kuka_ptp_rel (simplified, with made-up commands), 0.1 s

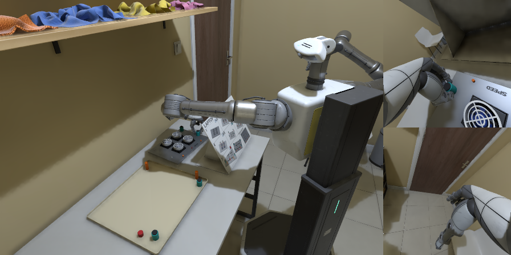R joints -14 84 52 128 90 -91 31, 427 -523 362, 0 0 -100, 100 0 0, 104, tips 9 -10 133, 25 112 135, 7 113 135, -11 113 131. L joints 74 62 -100 74 -34 54 82, 625 252 45, 0 0 -100, 9 100 0, 20, tips 16 -33 134, 26 -69 135, 7 -68 135, -11 -46 60. Torso joints 667. Base. Camera -539 856 819, 78 -38 -49, -46 -89 -5

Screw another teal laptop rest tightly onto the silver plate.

L: PTP_REL {A1 -0.05, A2 -0.05, A3 0.00, A4 -0.03, A5 0.00, A6 -0.04, A7 -0.02}
L: GRIP(4.8)
L: SET_thumb({thumb_x -0.1, thumb_y -2.0, thumb_z 0.0})
